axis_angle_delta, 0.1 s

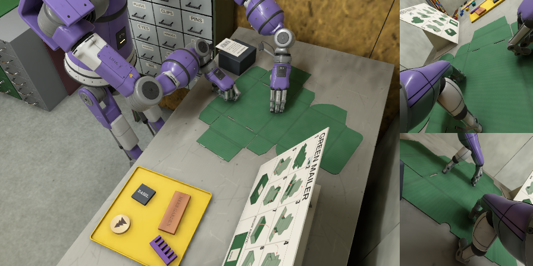R 387 127 -1, 7 -1 -100, 99 -10 7, 32, tips 16 14 108, 16 78 107, 6 44 74, -10 40 66. L 559 191 14, 3 -3 -100, -35 94 -4, 96, tips 15 13 123, 21 -106 124, 4 -106 125, -13 -107 122. Base. Camera 799 -704 914, -35 53 -77, 87 50 -5

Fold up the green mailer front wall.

right position: 0.7 -0.2 -0.4; rotation: -0.60 -0.74 -0.32 0.4; gripper: 3.0; thumb: 0.0 0.1 -0.1; middle: 0.0 0.0 0.0; ring: 0.0 0.0 0.0
left position: -0.8 0.3 -2.0; rotation: 0.56 0.74 -0.36 2.5; gripper: 8.9; thumb: 0.3 -1.8 0.4; index: 0.0 0.0 0.0; middle: 0.3 2.0 0.3; ring: 0.0 0.0 0.0
base: 0.0 0.0 0.0
